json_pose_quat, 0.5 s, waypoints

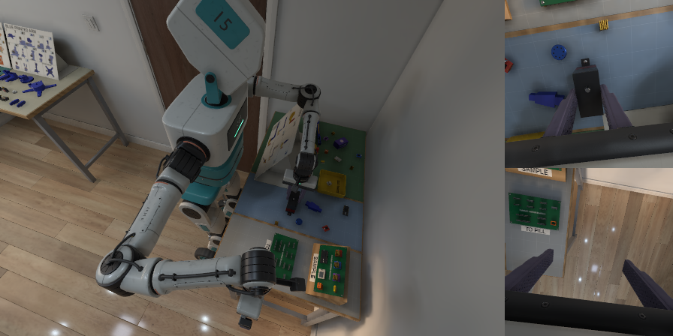R 356 -483 264, 0 0 -100, 0 -100 0, 128. L 409 -25 66, 0 0 -100, -100 1 0, 41. Base. Camera 368 -599 971, -16 59 -79, 95 30 3
{"right": {"position": [0.356, -0.483, 0.264], "rotation": [0.001, 1.000, 0.000, 0.001], "gripper": 0.128}, "left": {"position": [0.409, -0.025, 0.066], "rotation": [0.000, -0.703, 0.711, -0.001], "gripper": 0.041}, "base": [0.000, 0.000, 0.000]}

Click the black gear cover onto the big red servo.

{"right": {"position": [0.359, -0.482, 0.263], "rotation": [0.000, 1.000, 0.000, 0.000]}, "left": {"position": [0.409, -0.024, 0.068], "rotation": [0.001, -0.704, 0.710, 0.001], "gripper": 0.031}}
